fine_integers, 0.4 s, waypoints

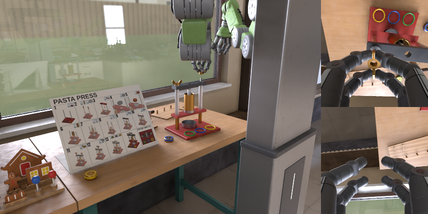R 536 -513 384, 24 -3 -97, 9 100 0, 22, tips 18 -19 146, 18 19 147, -18 19 147, -18 -19 147. L 444 -240 312, 0 0 -100, 0 100 0, 0, tips 18 5 146, 18 -9 146, -18 -8 145, -18 7 145. Base. Camera -466 766 509, 75 -60 -28, -63 -78 -2
53579,-51294,38400,1320,28962,-217,2206,1846,-1909,14614,1842,1897,14671,-1842,1940,14666,-1842,-1879,14654,44367,-24007,31165,-52,-31376,-39,0,1835,547,14593,1842,-917,14588,-1842,-809,14542,-1842,663,14543,0,0,0

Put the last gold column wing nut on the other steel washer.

53569,-51300,38374,1325,28958,-213,2259,1851,-1908,14619,1842,1852,14665,-1842,1916,14661,-1842,-1993,14630,44306,-23950,30289,-133,-31411,-52,0,1835,-1469,13421,1842,2172,12689,-1842,2062,12765,-1842,-2046,12938,-23,10,-1
